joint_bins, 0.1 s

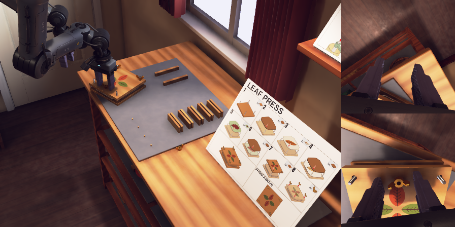R joints -16 -5 -45 91 65 -74 -56, 229 -19 66, 0 0 -100, -58 81 0, 48. L joints -37 28 -41 122 28 -76 -20, 117 151 108, 0 0 -100, 65 76 0, 46. Torso joints 766. Base. Camera -77 -1310 1024, 32 69 -65, 91 -42 1

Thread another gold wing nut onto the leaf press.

128 128 129 128 127 128 128 21 128 128 128 128 128 128 128 124 128 128 128 128
